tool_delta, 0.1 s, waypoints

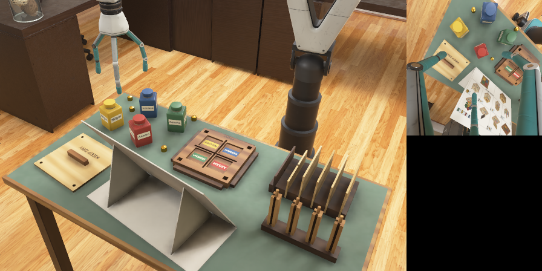R -250 614 1058, 0 100 0, 91 0 -41, 152, tips 0 -82 200, 71 41 200, -71 41 200. Base. Camera 1691, 0 62 78, 100 0 0

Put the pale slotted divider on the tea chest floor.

R505603507500500499474t500515500i488492500m512492500 B501500500
